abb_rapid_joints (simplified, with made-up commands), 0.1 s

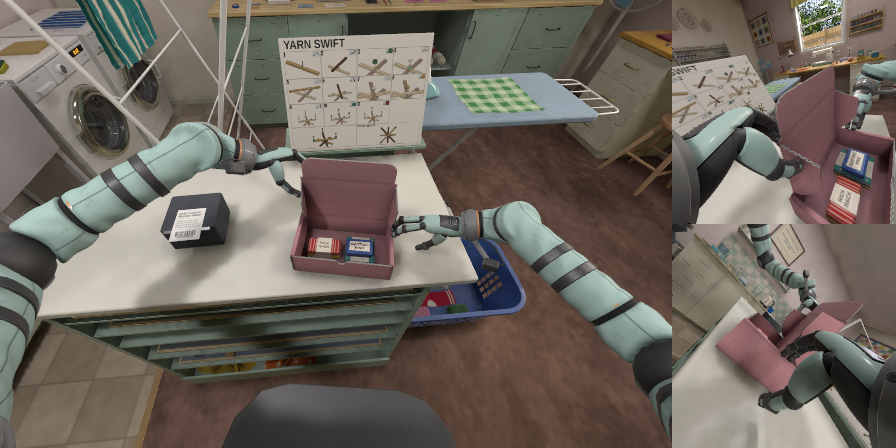R joints 32 45 -32 87 137 -64 -60, 473 -137 48, 9 55 -83, 13 82 56, 61, tips 13 5 104, 18 77 105, 4 80 105. L joints 52 54 -43 96 112 -53 22, 519 97 163, -19 -55 -81, -81 56 -20, 29, tips 12 -18 104, 18 -60 105, 4 -60 105. Torso joints 289. Base. Camera 110 4 551, 62 4 -78, 6 -100 -1
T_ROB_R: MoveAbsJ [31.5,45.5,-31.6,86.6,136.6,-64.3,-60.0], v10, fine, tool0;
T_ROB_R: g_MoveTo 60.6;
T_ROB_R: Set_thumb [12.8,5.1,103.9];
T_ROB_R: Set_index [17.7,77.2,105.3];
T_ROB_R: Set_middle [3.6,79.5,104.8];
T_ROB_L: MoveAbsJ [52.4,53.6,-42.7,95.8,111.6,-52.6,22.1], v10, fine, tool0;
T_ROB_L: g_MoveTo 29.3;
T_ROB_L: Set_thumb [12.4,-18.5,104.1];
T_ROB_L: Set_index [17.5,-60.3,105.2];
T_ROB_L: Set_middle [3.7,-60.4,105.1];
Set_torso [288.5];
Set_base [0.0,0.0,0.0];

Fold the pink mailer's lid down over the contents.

T_ROB_R: MoveAbsJ [32.2,45.3,-32.7,85.9,135.2,-64.2,-59.4], v50, fine, tool0;
T_ROB_R: g_MoveTo 45.0;
T_ROB_R: Set_thumb [12.9,5.2,103.9];
T_ROB_R: Set_index [17.7,68.7,105.3];
T_ROB_R: Set_middle [3.1,66.1,105.8];
T_ROB_L: MoveAbsJ [49.6,54.8,-41.8,100.1,107.4,-49.0,21.6], v200, fine, tool0;
T_ROB_L: g_MoveTo 29.2;
T_ROB_L: Set_thumb [12.9,-18.2,104.2];
T_ROB_L: Set_index [17.5,-60.4,105.2];
T_ROB_L: Set_middle [4.0,-60.7,105.1];
